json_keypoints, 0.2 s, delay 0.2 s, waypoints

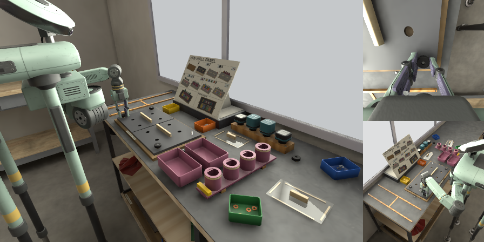R 426 213 51, 0 0 -100, -100 4 0, 28. Base. Camera 94 -961 514, 48 77 -42, 83 -55 -7
{"arm": {"points": [425.5, 212.6, 171.1, 449.4, 211.8, 51.1, 401.8, 213.5, 51.0]}, "base": [0.0, 0.0, 0.000]}

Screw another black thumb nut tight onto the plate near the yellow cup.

{"arm": {"points": [426.1, 212.3, 171.3, 444.4, 201.9, 51.3, 407.9, 222.8, 51.3]}, "base": [0.1, 0.3, 0.000]}
